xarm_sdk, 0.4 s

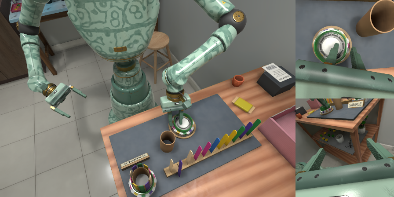R 324 -241 847, 50 80 -33, 83 -55 -6, 110. L 482 203 862, 41 2 -91, 4 -100 0, 32. Base. Camera 803 70 1495, -59 4 -81, 12 99 -4
right.set_servo_cartesian([324.2, -241.2, 847.1, -169.3, -70.4, 46.5])
right.set_gripper_position(850)
left.set_servo_cartesian([482.4, 202.9, 862.4, -180.0, -24.1, 2.2])
left.set_gripper_position(248)
base.move(0.0, 0.0, 0.0)

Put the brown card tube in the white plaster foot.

right.set_servo_cartesian([324.0, -241.1, 847.2, -169.3, -70.4, 46.5])
left.set_servo_cartesian([481.6, 202.7, 878.0, -180.0, -24.1, 2.2])
